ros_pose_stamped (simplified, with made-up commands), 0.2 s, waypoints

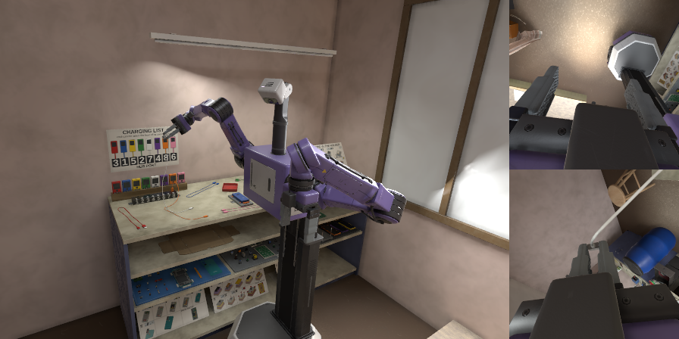R 395 -487 442, 85 27 -45, -51 24 -82, 15. L 308 463 349, 0 0 -100, 0 -100 0, 94. Base. Camera 801 1036 753, -50 -81 -30, -86 51 4
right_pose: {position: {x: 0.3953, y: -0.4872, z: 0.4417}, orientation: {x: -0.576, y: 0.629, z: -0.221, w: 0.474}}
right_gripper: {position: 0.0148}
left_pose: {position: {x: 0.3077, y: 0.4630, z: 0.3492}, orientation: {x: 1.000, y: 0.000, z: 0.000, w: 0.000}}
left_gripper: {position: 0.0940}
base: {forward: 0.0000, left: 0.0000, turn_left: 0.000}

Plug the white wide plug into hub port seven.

right_pose: {position: {x: 0.3873, y: -0.5262, z: 0.3718}, orientation: {x: -0.613, y: 0.664, z: -0.258, w: 0.341}}
right_gripper: {position: 0.0000}
left_pose: {position: {x: 0.3079, y: 0.4629, z: 0.3492}, orientation: {x: 1.000, y: 0.000, z: 0.000, w: 0.000}}
base: {forward: 0.0000, left: 0.0000, turn_left: -0.001}
